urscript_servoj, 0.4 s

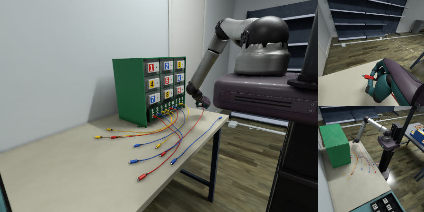R joints 55 77 24 91 64 -61 14, 425 -419 62, 36 -36 -86, -67 -74 3, 2, tips 18 34 106, 18 57 107, 7 45 63, -10 43 56, -22 42 51. Torso joints 866. Base. Camera -9 576 418, 61 -73 -31, -77 -63 -3
servoj([0.9533, 1.3422, 0.4250, 1.5805, 1.1244, -1.0657, 0.2388])
rq_move(250)
set_thumb([0.018, 0.034, 0.106])
set_index([0.018, 0.057, 0.107])
set_middle([0.007, 0.045, 0.063])
set_ring([-0.010, 0.043, 0.056])
set_little([-0.022, 0.042, 0.051])
set_torso([0.866])
set_base([0.000, 0.000, 0.0000])

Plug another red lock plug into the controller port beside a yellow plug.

servoj([1.0101, 1.3218, 0.3362, 1.5540, 0.6348, -0.7286, 0.1731])
rq_move(255)
set_thumb([0.019, 0.043, 0.102])
set_index([0.021, 0.048, 0.103])
set_little([-0.021, 0.041, 0.051])
set_base([0.000, 0.000, 0.0001])
